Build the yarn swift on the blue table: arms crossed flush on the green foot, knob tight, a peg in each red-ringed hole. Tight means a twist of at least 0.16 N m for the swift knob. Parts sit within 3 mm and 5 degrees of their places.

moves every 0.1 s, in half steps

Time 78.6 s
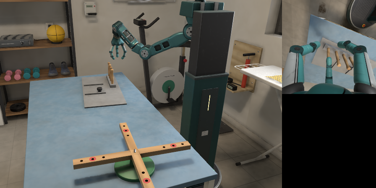C523 R456627715500600501519500402056t500464653i531518653m468518652e510608680

R439498406499494501500
R440500408499494501500
R440500408500494500500
R442500406500494500500
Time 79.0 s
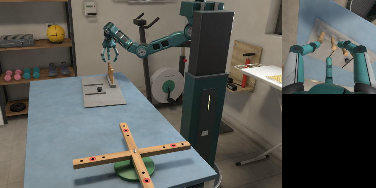C523 R443627695500600500524500403056t500464653i531518653m468518652e504601669

R446506402499494501500
R456514401499496501500
R468524399499496501500
R479530399499494501500
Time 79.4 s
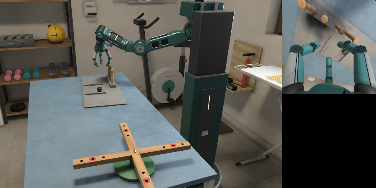C523 R433630674500600500527500404056t500464653i531518653m468518652e500594657

R493540399500494500500
R501548400500494500500
R509552401500494500500
R510548411499494501500
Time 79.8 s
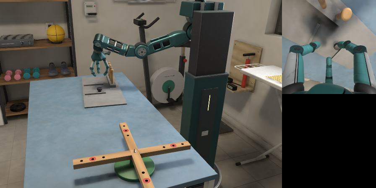C523 R433639652501600500532500405056t500464653i531518653m468518652e502597645

R508544432
R506538456500498500500
R502528479
R502518493
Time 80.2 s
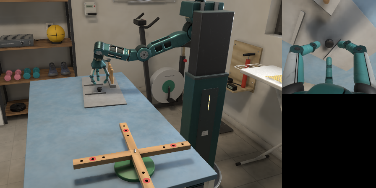C523 R434647641500600500533500406056t500464653i531518653m468518652e504599639

R500510500
R500504500
hold
hold
hold
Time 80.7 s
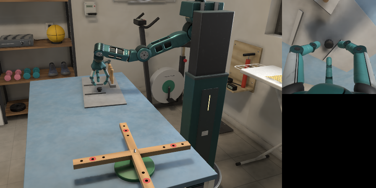C523 R434649641500600500533500406056t500464653i531518653m468518652e504599639

R501506501
R501514501
R500524500
R499532499
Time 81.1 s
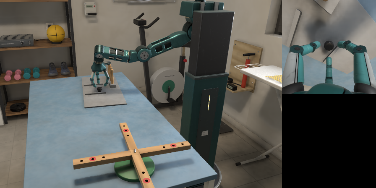C523 R434653641500600500533500406056t500464653i531518653m468518652e504600639

R499538499
R501536499
R501528499
R500516500499498501500t500503500i497498500m502499500
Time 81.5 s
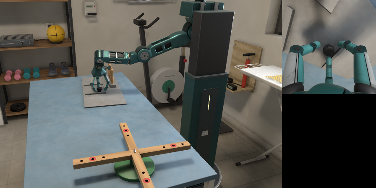C523 R434660641501600500534500406056t500464653i531518653m468518652e504600639

R500506500t500509500i492496500m507496500
Rt500513500i489494500m510494500
R500500500t500513500i489494500m510494500
Rt500506500i493496500m510494500
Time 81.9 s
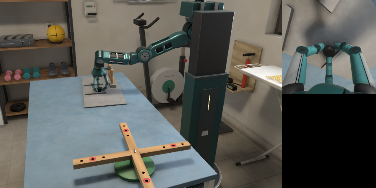C523 R434660641500600499534499406032t500477653i521512653m478513652e505601639

Rt500506500i495497500m504498500
Rt500504499i496498498m503498499
Rt500509496i490494494m508495495
Rt500513494i484490491m515491492
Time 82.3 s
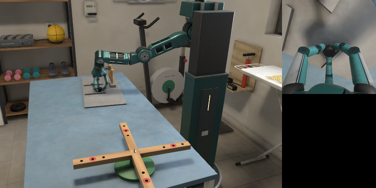C523 R434660641500600499534499406029t500479653i519511652m479512652e505601639

Rt500513493i483490491m517490491
R500500500m516491492
hold
R500496500i484491492
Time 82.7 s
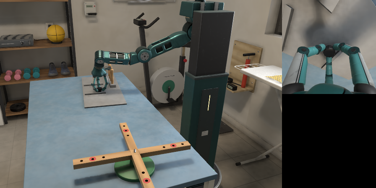C523 R434660641500600499534499406028t500480652i519511652m479512652e505601639

R500486500t500512495
R500474500500498500500
R502462496500488500500
R503454492500478500500
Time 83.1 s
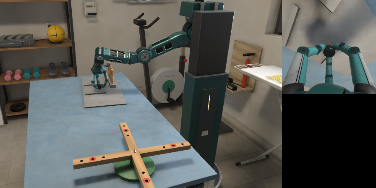C523 R434654640500600499540500408028t500479652i519511652m479512652e505602639

R506458489501470499500
R505466487501466499500
R503470486500464500500
R503470486500464500500
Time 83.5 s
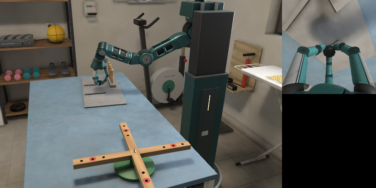C523 R435646638500600500561500421028t500479652i519511652m479512652e507606639

R505470487500464500500
R505470487500464500500
R503468486499464501500
R503470486499464501500
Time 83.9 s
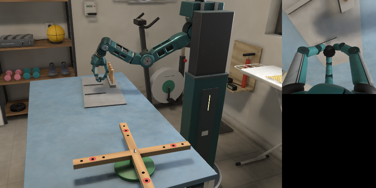C523 R436640635500600500580500440028t500479652i519511652m479512652e509609639

R503472489500466500500
R503474489500468500500
R503480492499476499500
R503488494499486499500
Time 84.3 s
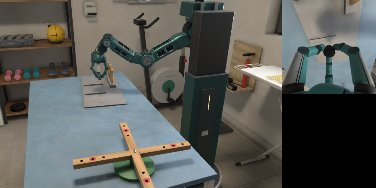C523 R436635633500600500591500458028t500479652i519511652m479512652e509609639

R500494497500494500500
hold
hold
hold
B498500500
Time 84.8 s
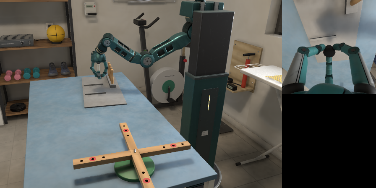C523 R436635632500600500591500460028t500479652i519511652m479512652e509609639

B493500500
B486500500
R503498497 B478500500
B470500500
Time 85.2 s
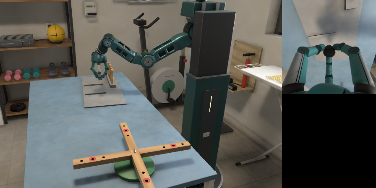C523 R438635628500600500591500459028t500479652i519511652m479512652e511609634

B463500500
B457500500
B450500500
B445500500
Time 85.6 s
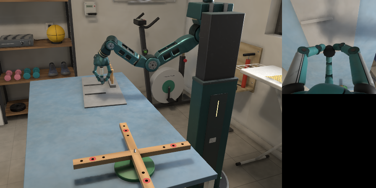C523 R445635611500600500591500459028t500479652i519511652m479512652e517609617

B440500500
B436500500
B433500499
B430500499
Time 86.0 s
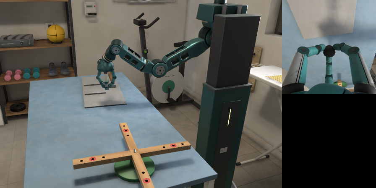C523 R455634585500600500591500459028t500479652i519511652m479512652e527609592

B428500500
B427500500
B427500500
B428500500
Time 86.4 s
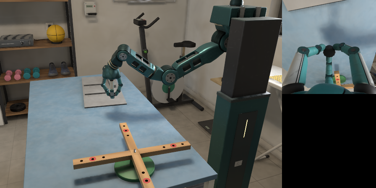C523 R466634556500600500591500459028t500479652i519511652m479512652e538609562

B430500500
B432500499
B436500499
B439500500
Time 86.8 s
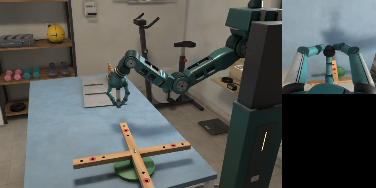C523 R476634529500600500591500459028t500479652i519511652m479512652e549609535

B444500500
B449500500
B456500500
B462500500
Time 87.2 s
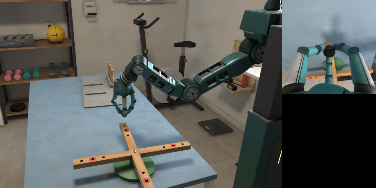C523 R484634508500600500591500459028t500479652i519511652m479512652e557609514

Ri484492492m517491491 B469500500
B476500500
B483500500
B491500500
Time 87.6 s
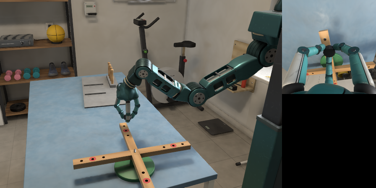C523 R488634498500600500591500459028t500479652i519511652m479512652e560609504

B497500505
B501500518
R499500501 B501500536
B500500552
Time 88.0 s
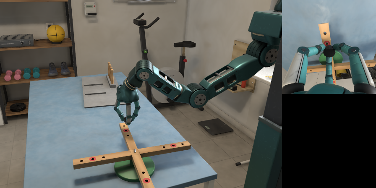C523 R489634490500600500593500464028t500479652i519511652m479512652e561609500

R502500493 B500500560
B500500560
R501500499500498500500 B500500554
R500498503 B500500540
